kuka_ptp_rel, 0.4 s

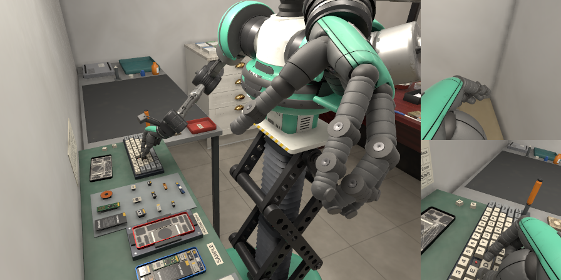R joints 12 47 -48 119 -8 -108 145, 385 -290 58, 45 -10 -89, -2 -99 10, 3, tips 16 33 125, 16 58 126, 7 44 67, -10 41 60, -21 40 54. L joints 51 125 -28 131 -112 75 -46, 376 497 500, 73 6 -68, 4 -100 -5, 96, tips 15 12 123, 21 -106 124, 4 -106 125, -13 -107 122, -28 -104 102. Torso joints 381. Base. Camera 504 666 626, -33 -81 -49, -92 38 -2

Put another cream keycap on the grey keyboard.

R: PTP_REL {A1 -0.32, A2 -1.39, A3 0.24, A4 -1.71, A5 -0.07, A6 -0.49, A7 1.14}
R: GRIP(0.0)
